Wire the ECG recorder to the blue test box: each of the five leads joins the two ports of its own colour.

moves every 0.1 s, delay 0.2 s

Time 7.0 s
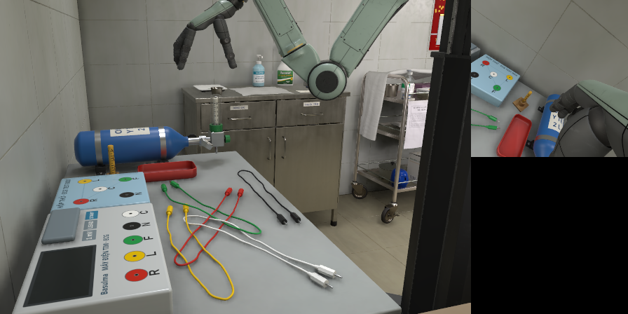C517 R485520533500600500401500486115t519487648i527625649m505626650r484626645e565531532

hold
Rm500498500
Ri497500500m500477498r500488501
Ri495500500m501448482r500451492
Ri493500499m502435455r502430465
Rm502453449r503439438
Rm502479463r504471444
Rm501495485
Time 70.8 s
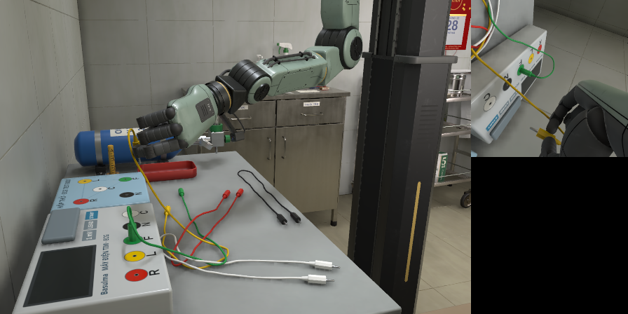C517 R457549430405531501500504400000t522543629i525568631m508554575r486552566e568511521

R494498484498502501500
R490498474499501501500
R488499461
R491500452i501491495r500500501
R504502451
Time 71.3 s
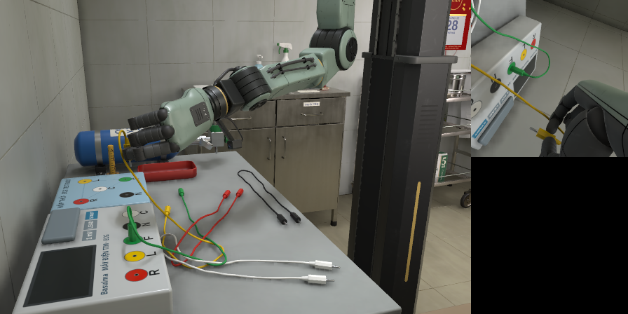C517 R454549420404529503497500400000t522543629i525568631m508554575r486552566e560511512

R518505456t501511495i501489494
R525511466t502513494i502488493
R525517474t501512494
R518522480t501510495i502490494
R509525483i501490495
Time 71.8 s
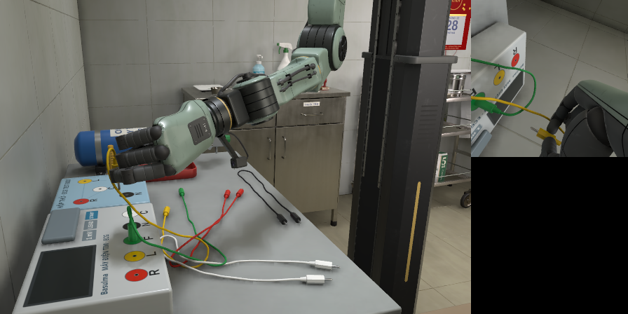C517 R460552397404529503497501400000t522543629i525568631m508554575r486552567e553509498

R503527487t501508496i500491495
R500525490t501510495i501489494
R500520494t502512494i502488493
R501514498t502514493i503486492
R501508500t502513494i502487493
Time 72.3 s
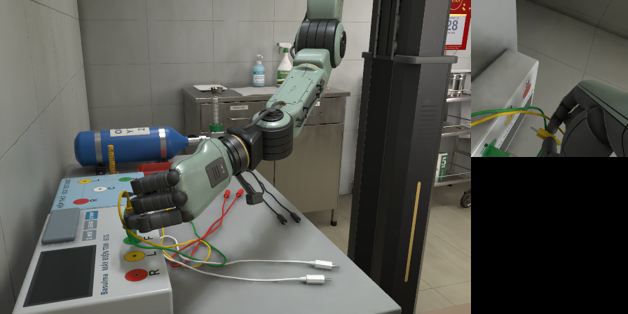C517 R463565389404529503497500400000t522543629i524568632m508554575r486552567e549507488

Rt501508496i500491495r500500499
hold
Rt501509496
hold
hold
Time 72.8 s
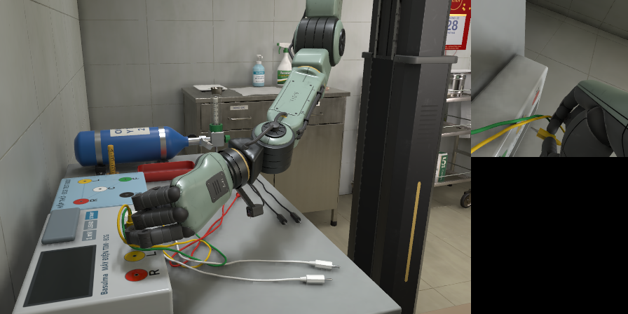C517 R464568389404529503497500400000t522543629i524568632m508554575r486552567e549506487

hold
hold
hold
hold
hold
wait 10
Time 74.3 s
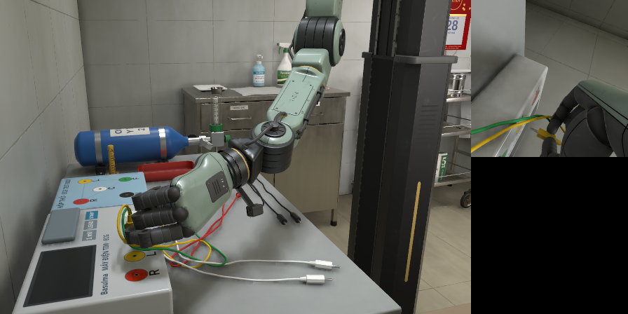C517 R464568389404529503497500400000t522543629i524568632m508554575r486552566e549506487

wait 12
R499505501499500497500
R498509501498500495500
R498508501
R499506501
R500504501
R501502500
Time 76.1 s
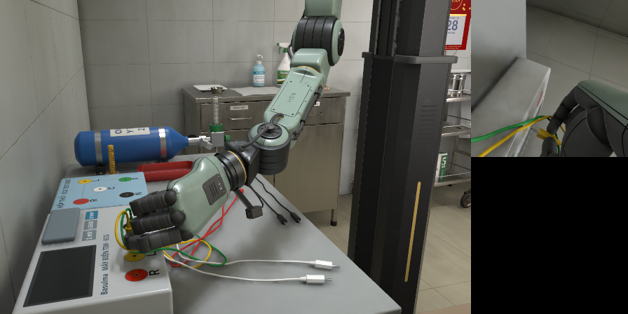C517 R463572389406533502497499400000t522543629i524568632m508554575r486552566e548506486

R501502500
R502501500
R502501500
R502501500
R501501500
